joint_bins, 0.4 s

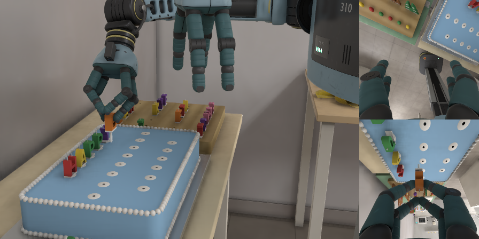R joints 89 35 -88 88 -81 57 74, 570 -23 1055, 23 54 -81, -92 40 0, 7, tips 18 -11 130, 19 12 131, -19 5 127, -19 -5 127. L joints 130 50 -109 100 -64 98 -42, 452 225 1185, 0 0 -100, 0 -100 0, 112, tips 19 66 131, 19 -66 131, -19 -66 131, -19 66 131. Torso joints 745. Base. Camera 603 815 1314, -19 -93 -31, -98 20 1

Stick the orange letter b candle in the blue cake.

125 64 128 61 126 126 124 0 128 128 128 128 128 128 128 128 128 128 128 128 128 128 128 128 128 128 128 255 128 128 128 128 128 128 128 128 128 128 128 128 128 128 128 128
